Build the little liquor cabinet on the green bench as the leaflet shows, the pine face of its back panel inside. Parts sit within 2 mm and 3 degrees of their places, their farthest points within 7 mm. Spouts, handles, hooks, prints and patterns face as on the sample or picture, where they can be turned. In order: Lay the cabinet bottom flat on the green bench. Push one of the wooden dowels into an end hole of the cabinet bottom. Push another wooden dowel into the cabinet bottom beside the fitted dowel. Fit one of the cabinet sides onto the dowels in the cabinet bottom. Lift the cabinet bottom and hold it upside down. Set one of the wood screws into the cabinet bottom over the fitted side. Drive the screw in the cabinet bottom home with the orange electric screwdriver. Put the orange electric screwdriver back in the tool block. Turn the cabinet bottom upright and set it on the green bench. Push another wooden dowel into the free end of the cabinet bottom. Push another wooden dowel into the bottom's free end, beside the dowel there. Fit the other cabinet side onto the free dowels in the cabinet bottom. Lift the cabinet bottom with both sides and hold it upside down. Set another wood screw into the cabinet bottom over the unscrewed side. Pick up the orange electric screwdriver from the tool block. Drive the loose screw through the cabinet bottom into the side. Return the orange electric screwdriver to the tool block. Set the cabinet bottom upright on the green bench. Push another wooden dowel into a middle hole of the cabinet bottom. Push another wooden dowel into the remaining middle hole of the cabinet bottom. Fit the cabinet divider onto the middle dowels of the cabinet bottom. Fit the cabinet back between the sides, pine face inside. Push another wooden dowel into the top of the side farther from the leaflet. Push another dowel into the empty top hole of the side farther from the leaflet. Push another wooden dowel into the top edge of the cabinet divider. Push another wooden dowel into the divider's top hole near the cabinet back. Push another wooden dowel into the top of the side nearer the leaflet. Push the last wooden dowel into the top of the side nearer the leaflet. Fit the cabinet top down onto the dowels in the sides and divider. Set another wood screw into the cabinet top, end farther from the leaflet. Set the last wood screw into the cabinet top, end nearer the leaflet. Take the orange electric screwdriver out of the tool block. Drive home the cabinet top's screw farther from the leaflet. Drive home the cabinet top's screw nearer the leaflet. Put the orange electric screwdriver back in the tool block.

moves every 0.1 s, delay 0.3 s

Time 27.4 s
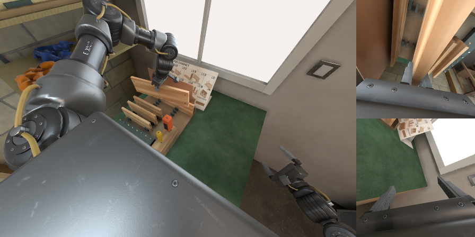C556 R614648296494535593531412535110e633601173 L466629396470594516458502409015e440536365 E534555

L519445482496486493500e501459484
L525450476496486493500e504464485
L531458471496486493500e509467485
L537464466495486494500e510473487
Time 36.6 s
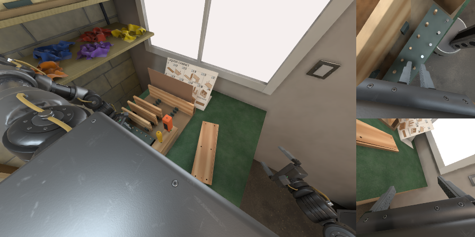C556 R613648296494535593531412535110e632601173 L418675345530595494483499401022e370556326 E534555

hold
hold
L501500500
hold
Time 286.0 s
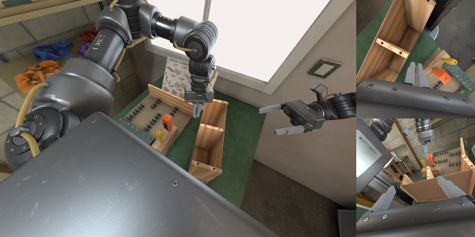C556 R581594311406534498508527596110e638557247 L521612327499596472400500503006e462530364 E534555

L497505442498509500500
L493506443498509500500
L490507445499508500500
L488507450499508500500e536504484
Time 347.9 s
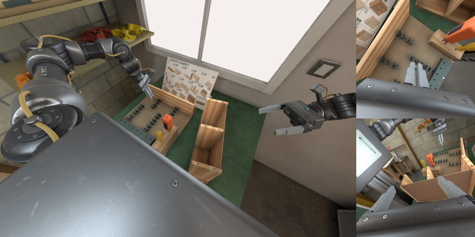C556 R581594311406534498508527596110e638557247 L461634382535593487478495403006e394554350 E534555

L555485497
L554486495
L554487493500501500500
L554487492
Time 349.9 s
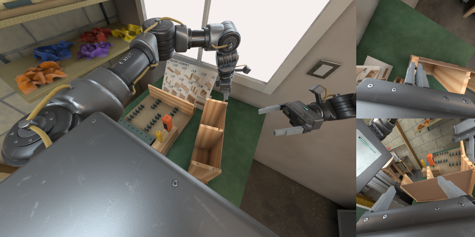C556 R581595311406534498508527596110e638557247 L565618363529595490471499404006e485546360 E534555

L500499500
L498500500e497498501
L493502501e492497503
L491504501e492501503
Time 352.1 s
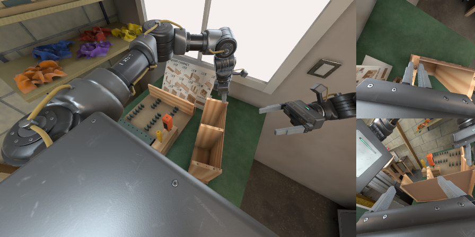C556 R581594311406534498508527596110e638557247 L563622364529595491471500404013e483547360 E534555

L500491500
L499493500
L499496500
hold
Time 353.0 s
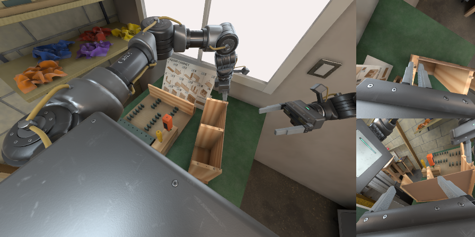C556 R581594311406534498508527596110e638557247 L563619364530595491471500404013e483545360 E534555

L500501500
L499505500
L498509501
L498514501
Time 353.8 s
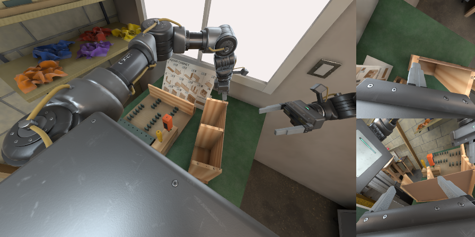C556 R581594311406534498508527596110e638557247 L563621364530595491471500404000e483547361 E534555

L497495502499500502536
L490484506501501503500
L482476511503502504500e493476501
L468480519505502508500e489470501
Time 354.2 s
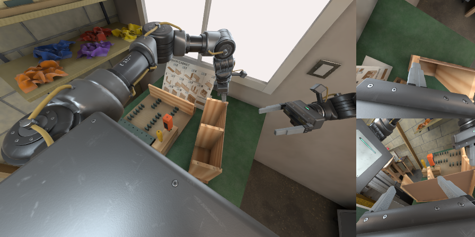C556 R582594311406535498508527596110e639557248 L563623365530595491471500404000e483548362 E534555

L457489527506503510500e489468500
L451499533507504512500e488473500
L451507535507504512500e488484501
L453512533507504512500
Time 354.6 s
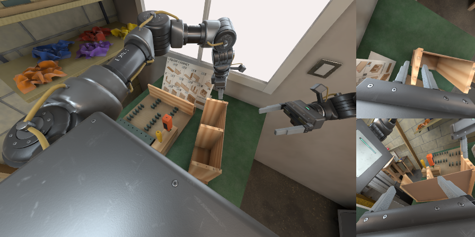C556 R581594311406534498508527596110e638557247 L556616368524597494469501405036e480540361 E534555

L453515532506504512500
L452519530506505512500
L452522528506505512500
L454526526506504513500
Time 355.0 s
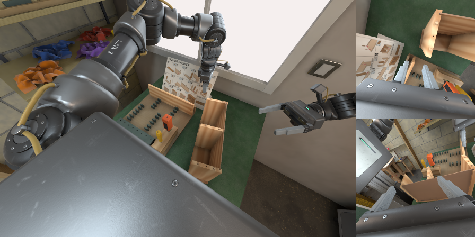C556 R581594311406534498508527596110e638557247 L536618382508600502463505407036e474533361 E534555

L456529525505504513500
L459533523505505513500e505515501
L461536521505505513500
L467538517505505513500
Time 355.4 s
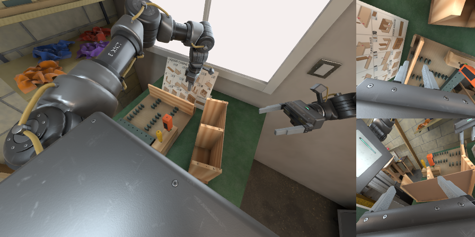C556 R581594311406534498508527596110e638557247 L516627394491599510456505410036e472537363 E534555

L471538514505505513500
L480531510504504510500
L487521506502502507500
L495510502501501503500
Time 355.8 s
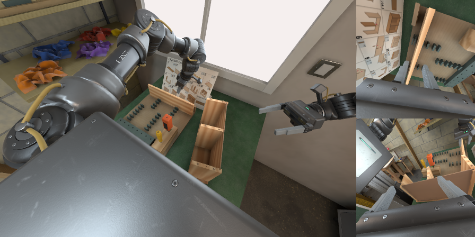C556 R581594311406534498508527596110e638557247 L500641403474595518449502414036e474545363 E534555

L498503500
hold
hold
L500500500
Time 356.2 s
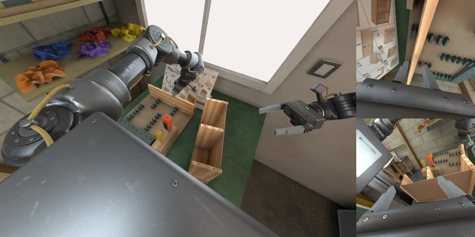C556 R581594311406534498508527596110e638557247 L494651406465591522446499416036e478553362 E534555

R499500501502500500500 L499504501
R498500503505501499500 L498511503500499501500
R497501506509502498500 L497518503
R495501508513503497500 L499523502
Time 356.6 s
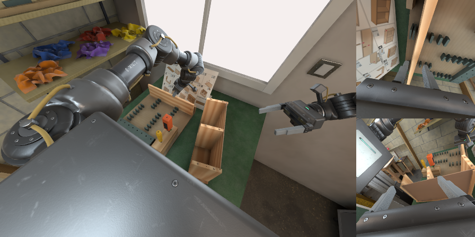C556 R581594311406534498508527596110e638557247 L494651406465591522446500416036e478553362 E534555

R494502510516503496500 L500526501
R494501511518503495500 L500526500e502526495
R494501511518504495500 L500525500e502527495
R494501511518504495500 L499522500
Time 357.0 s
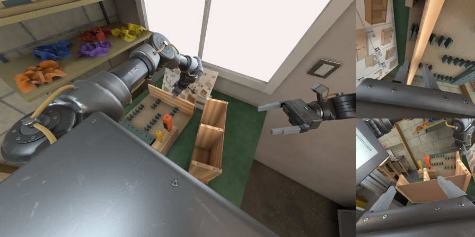C556 R580594313407537504511516598110e640560244 L493658407464591522446499416036e480559361 E534555

R494501511518503494500 L500514500501500500464
R494501511518503494500
R494502511517504494500 L500501499
R494503511518504494500
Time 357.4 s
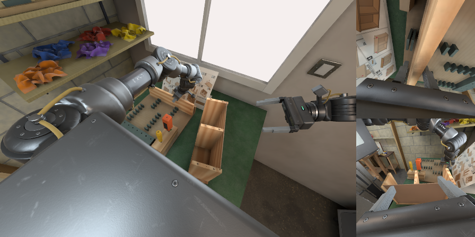C556 R577594318410540518516490598110e642565239 L493668407464591522446499416036e482569359 E534555

R495503510517503494500
R495503509516503495500 L500500500
R496503508514502495500
R497503505510502496500
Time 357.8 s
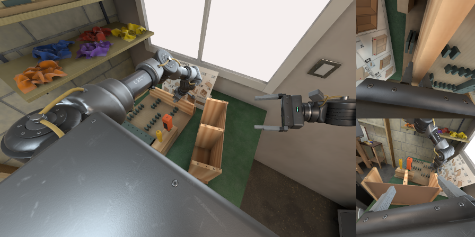C556 R575595323415542533518464591110e642569235 L493669407464590523446500416015e482570359 E534555

R498502503506501498500 L500498500
R499501501 L500493500
L500488500
L500485500
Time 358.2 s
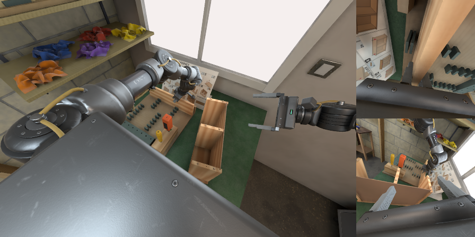C556 R573597326419540544517445582110e643572233 L493669407464590523447500415015e482570359 E534555

L500485499
L500485500
L500485500
L500484500
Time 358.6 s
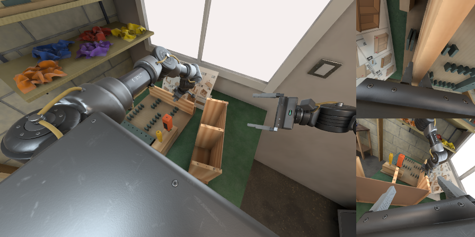C556 R573597326420539545517444581110e643573232 L494666406464591522446499416015e481567360 E534555

L500477499
L500466500
R500499499 L500457500500499498500
L500453499499497494500
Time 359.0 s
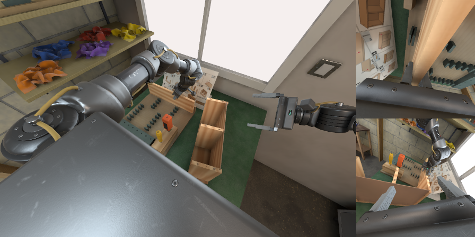C556 R573597326420539545518444581110e643573232 L493660407464591522446500416015e479563361 E534555

L500454498498496489500
L500458498497495485500e456466507
L500462498497495483500e453472505
L500462497497494482500e450476502
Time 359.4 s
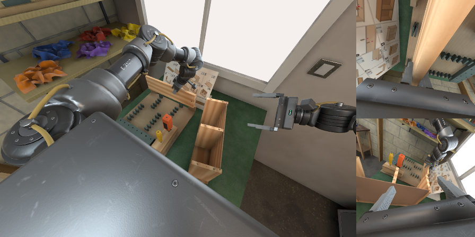C556 R573597326420539545518444581110e642573232 L494645407467592521448501415015e472551364 E534555

L500460496497494481500e449478499
L499459495496494482500
L500457495495494482500
L500456494495493482500
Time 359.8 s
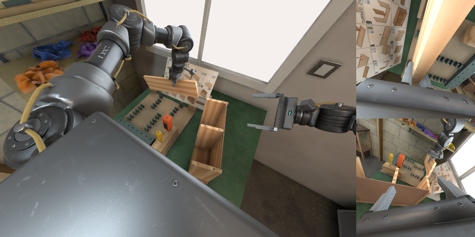C556 R573597326420539545517444581110e643573232 L494629406489598516455509411015e453540366 E534555

L501455493495493483500
L502454491494493483500
L504453490493494483500
L504454490493493483500
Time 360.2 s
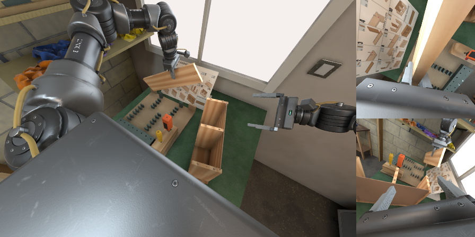C556 R573597326420539545517444581110e643573232 L494612404514599509467513407015e434533364 E534555

L506454490493493483500e475494491
L508452489492493483500e477495491
L509452488491494484500e481496492
L511453487490494485500e484498493
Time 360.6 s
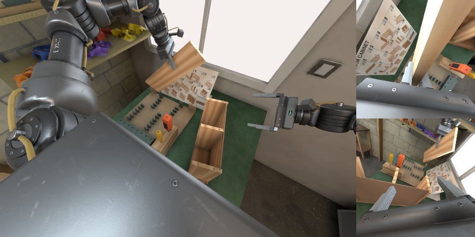C556 R573597326420539545517444581110e643573232 L495593400538593502480511403015e421531361 E534555

L513453486489494485500e487498494
L514454486489494485500
L515454485488494485500
L515456485487495486500
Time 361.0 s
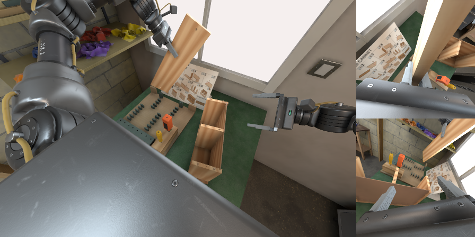C556 R573597326420539545517444581110e643573232 L499575395558581496491501400015e413529357 E534555

L516458484486495487500
L517459483486496488500
L519460481485496488500
L520462480485497488500
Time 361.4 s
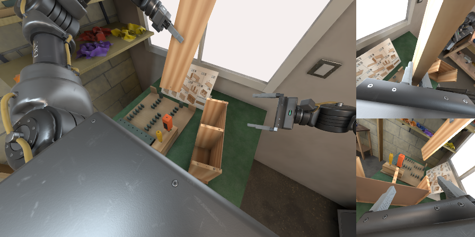C556 R573597326420539545517444581110e643573232 L505556390574566488498484401015e409530356 E534555

L520465479484497489500e499507501
L520468479483498490500
L521470477482498491500
L522473475482499492500
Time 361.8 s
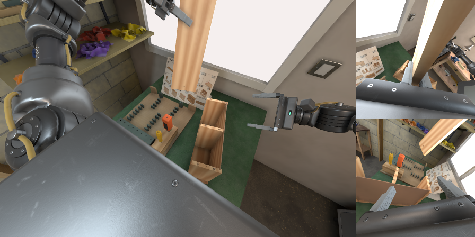C556 R573597326420539545517444581110e643573232 L512540382585549480500463407015e409533356 E534555

L523478474482500492500
L524483472481501492500
L524491470481501493500
L525498468481502494500
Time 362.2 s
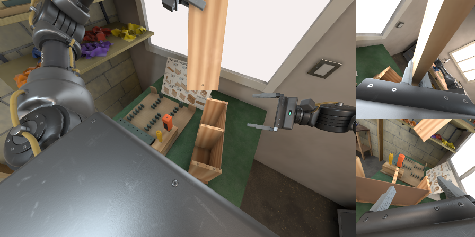C556 R573597326420539545517444581110e643573232 L521528373591532473496441419015e410536358 E534555

L523513466483503496500e508524504
L520530466487503498500e504526502
L515544470490503500500e501529500
L511551475492504502500e501528499
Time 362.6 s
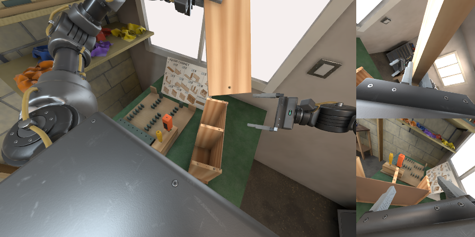C556 R573597326420539545517444581110e643573232 L531524361593514466489423438015e414545360 E534555

L508555479492505503500e502527499
L505556482493505503500e501526498
L504557485493505503500e501528497
L504556486492505504500e503527497
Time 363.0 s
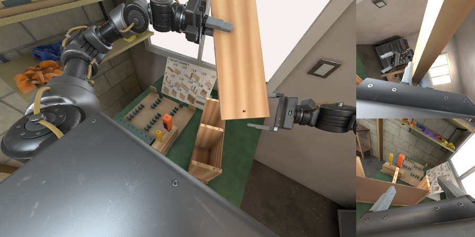C556 R573597326420539545518444581110e643573232 L538539349591508460486414451015e415556361 E534555

L504556486491505504500e506527497
L503557487491505504500e506527496
L503556489490506504500e508527496
L503556489489506505500e511527496
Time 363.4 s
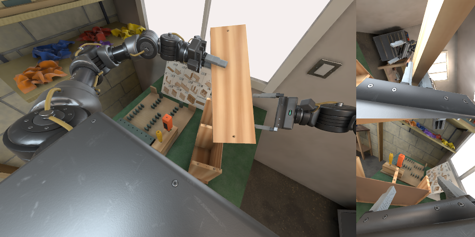C556 R573597326420539545518444581110e643573232 L540563342588508453487409461015e416567360 E534555

L503557490488506506500e513527496
L502557491488507506500e515527495
L501556493488507505500e517526495
L501553494488506505500e519524495
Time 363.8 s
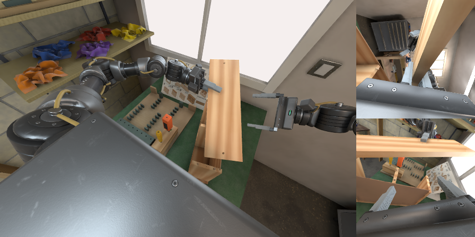C556 R573597326420539545518444581110e643573232 L542586338583507445491404475015e420578359 E534555

L500545495489505505500e516520495
L500532497492504504500
L500518498495502502500
L500507499498501501500
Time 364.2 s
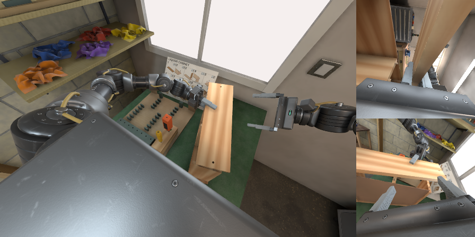C556 R573597326420539545518444581110e643573232 L542610335577503436497400492015e426588357 E534555

hold
L500498500
hold
L500499500498500499500
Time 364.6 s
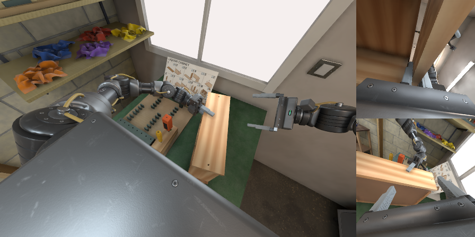C556 R573597326420539545518444581110e642573232 L542620334574501433501400499015e430593356 E534555

L500502500
L500505499497500499500
L499506499
L499505499
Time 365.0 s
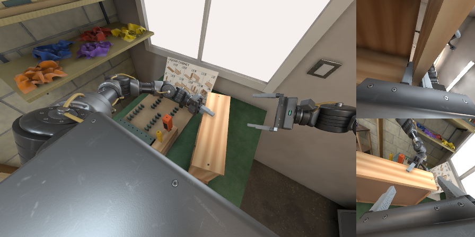C556 R573597326420539545518444581110e643573232 L542619334574500432500400500015e431592356 E534555

L500505500
L500505499
L500504499
hold
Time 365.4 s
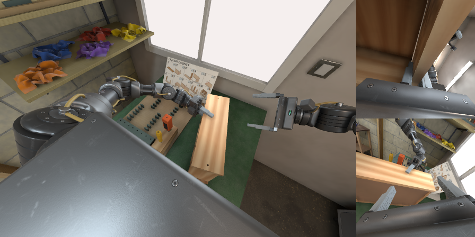C556 R573597326420539545517444581110e643573232 L542622334574499433500400501015e431594355 E534555

hold
R495497496499499496460 L500502499
R489493490497498492460 L500502499500500500521
R479492481495497488460 L500501499
R472494474494496486460e501473510
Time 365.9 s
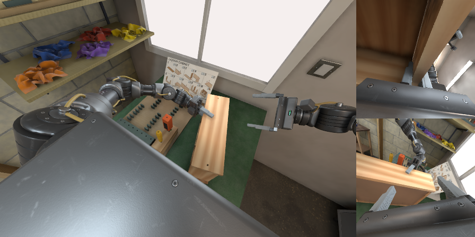C556 R573597326420539545517444581110e643573232 L542622334574499432499400501015e432595355 E534555

R467497469493495484460
R466500467492494483460
R464503467492493483460
R465505467492493483468
